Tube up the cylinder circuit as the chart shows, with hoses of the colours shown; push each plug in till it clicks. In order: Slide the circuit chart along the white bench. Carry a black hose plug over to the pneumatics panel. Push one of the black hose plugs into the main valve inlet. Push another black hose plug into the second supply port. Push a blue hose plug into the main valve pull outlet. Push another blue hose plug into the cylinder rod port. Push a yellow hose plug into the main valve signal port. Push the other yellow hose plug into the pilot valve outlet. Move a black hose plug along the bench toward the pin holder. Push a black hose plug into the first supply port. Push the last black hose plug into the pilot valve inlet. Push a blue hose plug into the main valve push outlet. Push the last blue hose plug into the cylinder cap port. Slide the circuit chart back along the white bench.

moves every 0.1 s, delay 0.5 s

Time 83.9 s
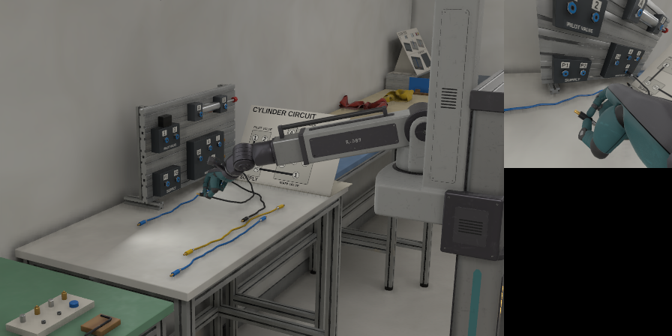C516 R462687831457590501479489597000t518539604i520558604m507532569r492529564l483531556e516640801

R497498515503517494500
R498498514502515495500
R498498513501514495500
R497498512501513495500t503521483i503483488
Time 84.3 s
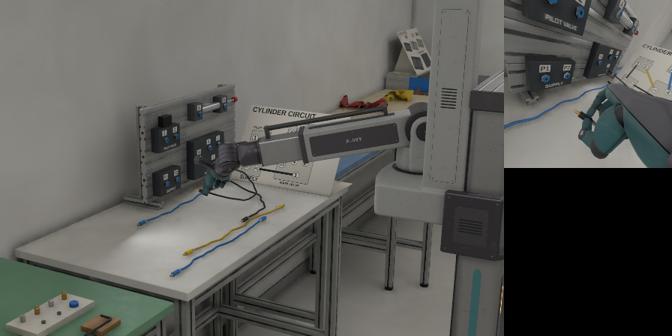C516 R462686838465592517505483598000t519539604i520558604m507532569r492529564l483531556e505640799

R498498510501511496500t502517487i502487492r500500498l501500500
R499498509501510497500t502512491i501491495l501500499
R499498507501508498500l501500500
R498499506500506498500
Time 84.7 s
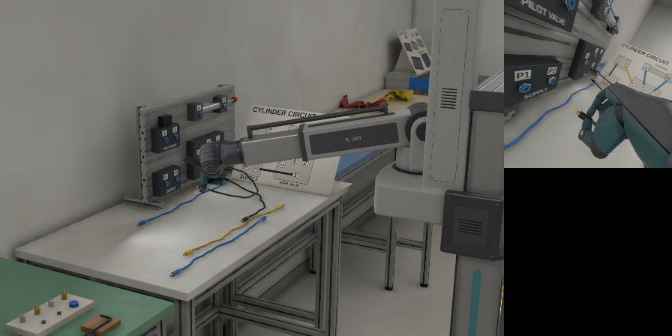C516 R461685844478593528528479594000t519539605i520558604m507532569r492529564l483531556e492640801

R499499504i502491495r499500500
hold
hold
hold
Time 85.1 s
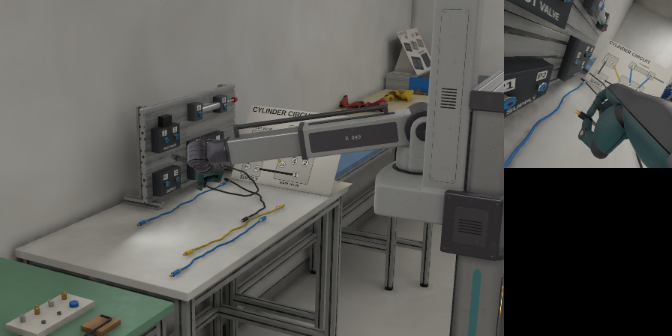C516 R461684849488594532542475587000t519539605i519558604m507532569r492529563l483531556e482640804

hold
hold
hold
hold
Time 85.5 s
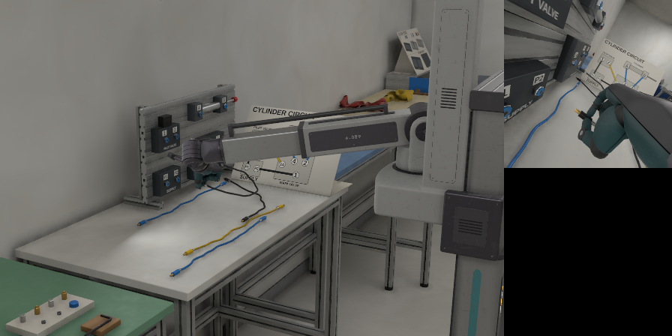C516 R460684850492594533547474585000t519539604i519558604m507532569r492529563l483531555e479640805

R492500506499501498500
R483499511498501495500
R479499513497501495500
R480499512497501495500
R483499511497500496500
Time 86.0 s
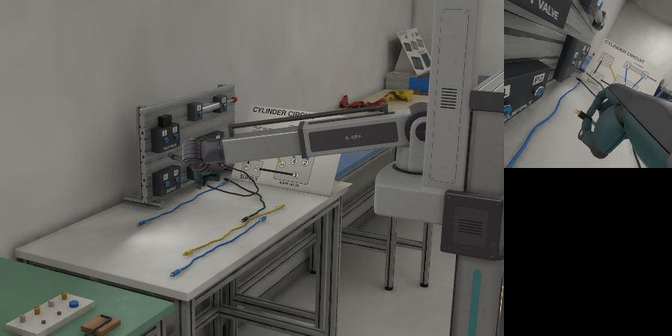C516 R460684850492594533546474585000t519539604i520558604m507532569r492529563l483531556e479640805

R486499509498500496500
R489499508499501497500
R491499507499500498500
R495499504499500499500
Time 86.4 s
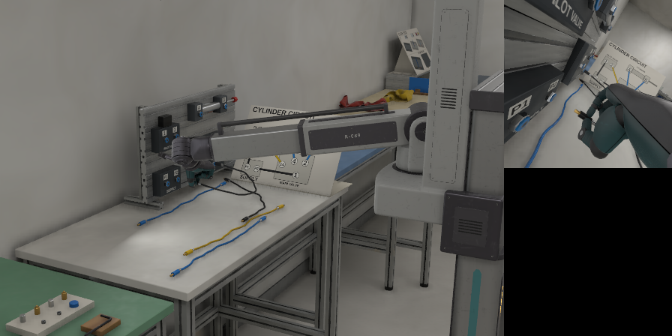C516 R453683854498595530546474585000t519539604i520558604m507532569r492529563l483531556e471639809

hold
R500500501
hold
hold
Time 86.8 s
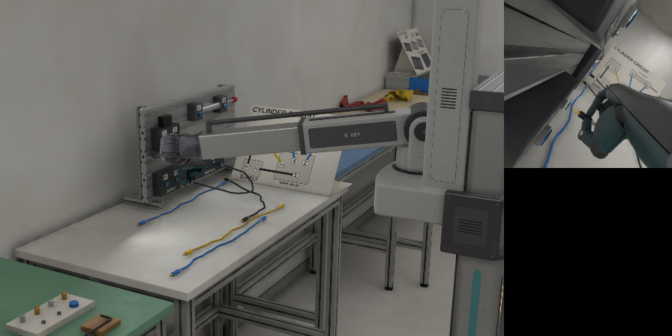C516 R448683857504596527545474585000t519539604i520558604m507532569r492529563l483531556e461639814

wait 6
R499500501
R498499502
R498499502
R498500502
R498500502
R499500502
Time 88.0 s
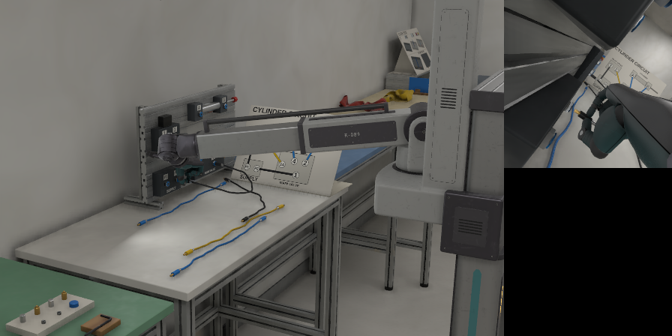C516 R447683858504596527545474585000t519539604i520558604m507532569r492529563l483531556e459639814

R499500502
R499500502
R499500502
R499499502
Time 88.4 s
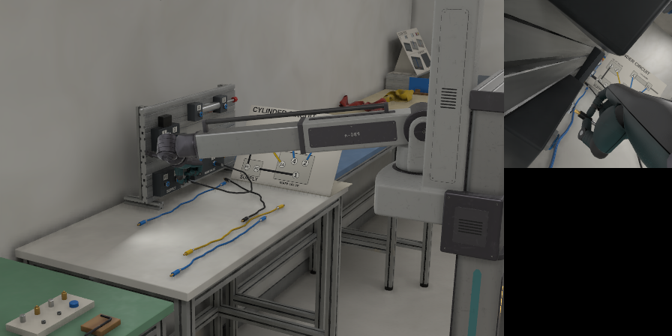C516 R446683858504596527545474585000t519539604i520558604m507532569r492529563l483531556e458639815

Rt502513490i501490494l501500501
Rt503515489i502488493
R499500501t503517487i503486491
Rt502515489i502488493
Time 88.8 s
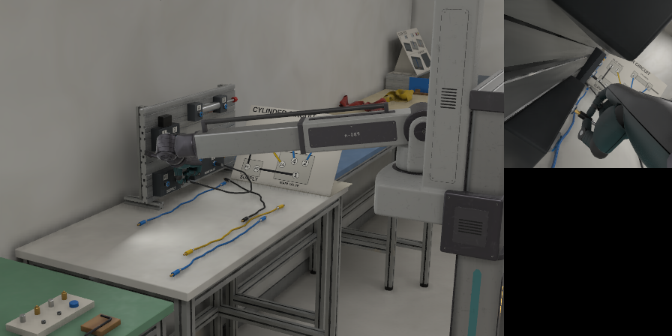C516 R445683859504596527545474585000t519539604i520558604m507532569r492529563l483531556e458639815

Rt502517487i503486491
Rt503519486i503484489
Rt501514491i500486489
Ri502486489m500500501l501500502
